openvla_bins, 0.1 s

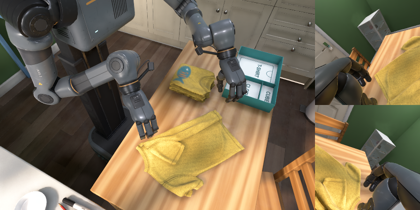R -34 69 658, 4 64 77, 44 68 -59, 37, tips 17 20 123, 26 73 124, 6 73 124, -15 73 121. L 254 -42 735, 4 65 76, -43 -67 60, 37, tips 17 -20 123, 26 -74 124, 6 -74 124, -15 -74 121. Base. Camera 1541, -1 -60 -80

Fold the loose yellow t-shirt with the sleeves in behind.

128 128 128 128 127 126 90 128 130 128 128 126 128 128 126 128 128 126 128 128 129 128 128 128 128 91 128 126 128 128 129 128 128 130 128 128 130 128 128 128 128
